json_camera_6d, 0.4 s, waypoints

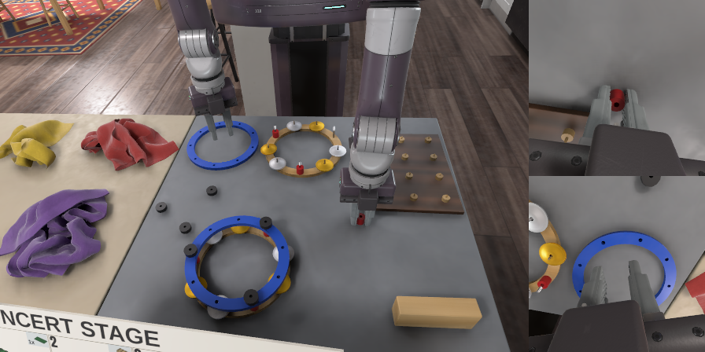R -103 -108 803, 10 69 71, -95 28 -13, 28. L 200 85 696, 10 69 71, -99 -2 16, 17. Base. Camera 592, -10 -70 -71
{"right": {"position": [-0.103, -0.108, 0.803], "rotation": [0.295, 0.665, -0.686, -0.950, 0.283, -0.134], "gripper": 0.028}, "left": {"position": [0.200, 0.085, 0.696], "rotation": [-0.130, 0.720, -0.682, -0.987, -0.024, 0.162], "gripper": 0.017}, "base": [0.000, 0.000, 0.000]}

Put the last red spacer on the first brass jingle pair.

{"right": {"position": [-0.103, -0.108, 0.803], "rotation": [0.295, 0.665, -0.686, -0.950, 0.283, -0.134], "gripper": 0.028}, "left": {"position": [0.197, 0.060, 0.672], "rotation": [-0.129, 0.719, -0.683, -0.987, -0.024, 0.161], "gripper": 0.012}, "base": [0.000, 0.000, 0.000]}
